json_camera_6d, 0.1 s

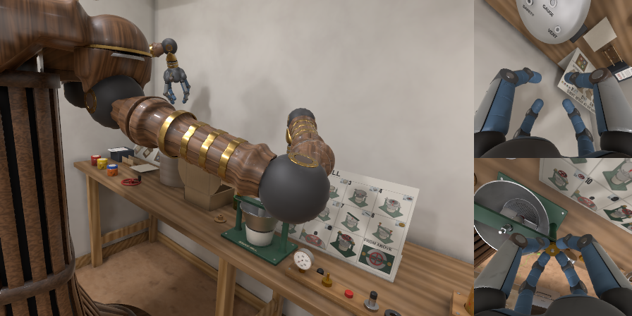R 166 165 856, -8 97 25, 54 25 -81, 24, tips 0 -23 177, 22 0 177, 0 21 176, -21 0 177. L -334 -340 1528, 6 84 54, -66 44 -61, 69, tips 0 45 179, 45 0 179, 0 -44 179, -44 0 178. Base. Camera 1304, 8 -97 -25
{"right": {"position": [0.166, 0.165, 0.856], "rotation": [0.840, -0.065, 0.539, 0.537, 0.252, -0.805], "gripper": 0.024, "thumb": [0.000, -0.023, 0.177], "index": [0.022, 0.000, 0.177], "middle": [0.000, 0.021, 0.176], "ring": [-0.021, 0.000, 0.177]}, "left": {"position": [-0.334, -0.340, 1.528], "rotation": [0.748, 0.319, -0.582, -0.661, 0.436, -0.611], "gripper": 0.069, "thumb": [0.000, 0.045, 0.179], "index": [0.045, 0.000, 0.179], "middle": [0.000, -0.044, 0.179], "ring": [-0.044, 0.000, 0.178]}, "base": [0.000, 0.000, 0.000]}

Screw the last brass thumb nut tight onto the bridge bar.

{"right": {"position": [0.165, 0.165, 0.855], "rotation": [0.969, 0.017, 0.246, 0.234, 0.258, -0.937], "gripper": 0.009, "thumb": [0.000, -0.019, 0.175], "index": [0.014, 0.000, 0.173], "middle": [0.000, 0.015, 0.173], "ring": [-0.014, 0.001, 0.173]}, "left": {"position": [-0.334, -0.340, 1.528], "rotation": [0.748, 0.318, -0.582, -0.661, 0.436, -0.611], "gripper": 0.069, "thumb": [0.000, 0.044, 0.179], "index": [0.045, 0.000, 0.178], "middle": [0.000, -0.045, 0.178], "ring": [-0.044, 0.000, 0.179]}, "base": [0.000, 0.000, 0.000]}
